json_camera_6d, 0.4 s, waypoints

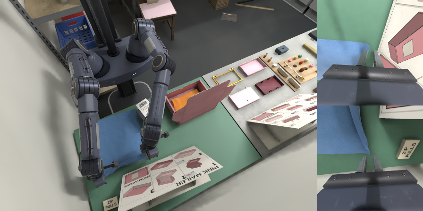R -290 365 822, -11 56 82, 43 77 -47, 20. L -57 264 860, -13 67 73, 41 71 -57, 20. Base. Camera 1754, -3 -45 -89
{"right": {"position": [-0.290, 0.365, 0.822], "rotation": [0.895, -0.300, 0.331, 0.432, 0.770, -0.470], "gripper": 0.020}, "left": {"position": [-0.057, 0.264, 0.860], "rotation": [0.902, -0.225, 0.369, 0.412, 0.707, -0.574], "gripper": 0.020}, "base": [0.000, 0.000, 0.000]}

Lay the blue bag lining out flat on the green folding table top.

{"right": {"position": [-0.292, 0.352, 0.806], "rotation": [0.898, -0.299, 0.323, 0.429, 0.755, -0.495], "gripper": 0.020}, "left": {"position": [-0.061, 0.252, 0.843], "rotation": [0.908, -0.239, 0.345, 0.409, 0.688, -0.599], "gripper": 0.020}, "base": [0.000, 0.000, 0.000]}
